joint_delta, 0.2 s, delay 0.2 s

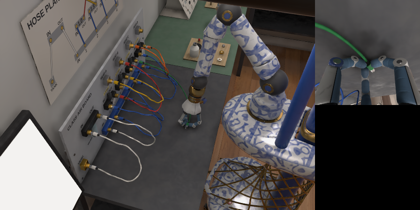R joints 8 40 25 136 50 0 -173, 369 150 801, 5 28 -96, -69 71 17, 8, tips 0 -11 129, 12 9 131, -11 0 129. Torso joints 551. Base. Camera -54 1099 2029, 36 -59 -72, -86 -52 -1

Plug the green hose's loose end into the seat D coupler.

R489483489503501515506492t500508497i484489489m514499493 B500500500
